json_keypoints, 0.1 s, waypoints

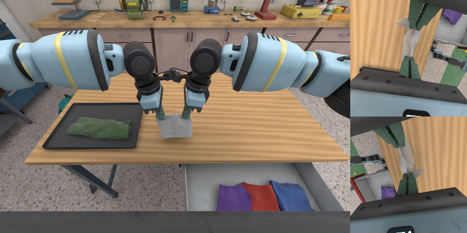R 490 -36 1004, -1 19 -98, 100 -1 -1, 3. L 487 49 1001, 0 -20 -98, -100 1 0, 3. Base. Head 0 49. Camera 167 1 1360, 66 0 -75, 0 -100 0
{"right": {"points": [490.7, -58.8, 1122.3, 477.9, -36.1, 1004.6, 501.2, -36.3, 1004.3]}, "left": {"points": [487.1, 73.1, 1118.2, 474.9, 49.2, 1000.7, 498.3, 49.0, 1000.6]}, "base": [0.0, 0.0, 0.000], "head": [-0.001, 0.849]}

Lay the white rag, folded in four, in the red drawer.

{"right": {"points": [489.2, -60.0, 1122.3, 479.5, -37.2, 1004.4, 499.8, -37.3, 1004.5]}, "left": {"points": [486.8, 71.8, 1118.5, 476.3, 47.6, 1001.0, 496.3, 47.5, 1001.0]}, "base": [0.0, -25.6, 0.000]}
